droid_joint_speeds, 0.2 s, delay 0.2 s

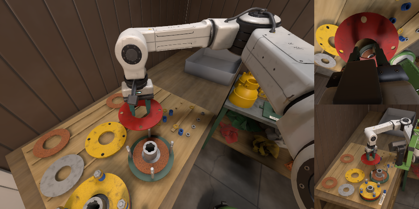R joints 66 96 -91 111 -85 87 -95, 729 -69 974, 0 0 -100, -64 -76 0, 45. Torso joints 374. Base. Camera 493 130 1299, 44 -56 -70, -79 -62 0

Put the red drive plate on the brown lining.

[-0.03, 0.00, -0.02, 0.47, -0.05, -0.06, 0.49, 0.46, 0.000, 0.000, 0.000, 0.00]
